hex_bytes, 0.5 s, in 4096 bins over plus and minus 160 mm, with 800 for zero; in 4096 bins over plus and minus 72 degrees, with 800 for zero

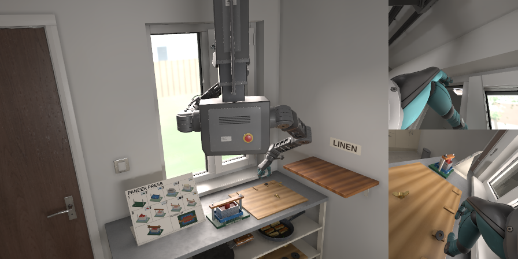R 448 914 1746, 0 100 0, -92 0 -38, 23, tips 17 21 107, 17 74 108, 6 44 74, -10 40 66. L 157 15 1736, -40 -9 91, 44 85 28, 96, tips 15 12 123, 21 -106 124, 4 -106 125, -13 -107 122. Base. Camera 982, -2 28 96, 100 7 0

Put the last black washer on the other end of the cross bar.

7E379182F7F47FD7C8C21800800800800800800800800800800800800800800800800800800000800800800800800800800800800800800800800800800
